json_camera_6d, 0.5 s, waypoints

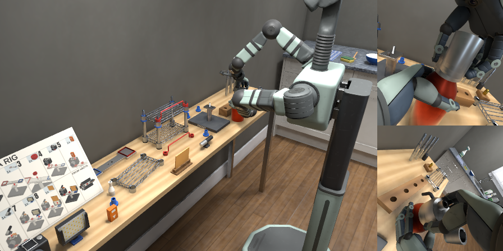R 295 -195 1857, -1 87 50, 63 -38 68, 48, tips 15 6 105, 16 69 105, 2 66 105, -11 60 102. L 295 -145 1897, 33 -20 92, 94 18 -29, 70, tips 14 3 105, 16 -81 106, 3 -78 107, -11 -80 104. Base. Camera 914, 1 -87 -49
{"right": {"position": [0.295, -0.195, 1.857], "rotation": [-0.776, -0.320, 0.543, 0.630, -0.380, 0.677], "gripper": 0.048, "thumb": [0.015, 0.006, 0.105], "index": [0.016, 0.069, 0.105], "middle": [0.002, 0.066, 0.105], "ring": [-0.011, 0.060, 0.102]}, "left": {"position": [0.295, -0.145, 1.897], "rotation": [0.105, -0.963, -0.250, 0.939, 0.178, -0.294], "gripper": 0.070, "thumb": [0.014, 0.003, 0.105], "index": [0.016, -0.081, 0.106], "middle": [0.003, -0.078, 0.107], "ring": [-0.011, -0.080, 0.104]}, "base": [0.000, 0.000, 0.000]}

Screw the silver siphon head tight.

{"right": {"position": [0.294, -0.193, 1.856], "rotation": [-0.227, -0.485, 0.845, 0.974, -0.100, 0.204], "gripper": 0.033, "thumb": [0.018, 0.048, 0.093], "index": [0.016, 0.041, 0.098], "middle": [0.004, 0.051, 0.101], "ring": [-0.011, 0.059, 0.102]}, "left": {"position": [0.295, -0.143, 1.898], "rotation": [0.106, -0.962, -0.251, 0.940, 0.179, -0.289], "gripper": 0.055, "thumb": [0.011, -0.032, 0.105], "index": [0.016, -0.067, 0.108], "middle": [0.004, -0.063, 0.105], "ring": [-0.009, -0.073, 0.104]}, "base": [0.000, 0.000, 0.000]}
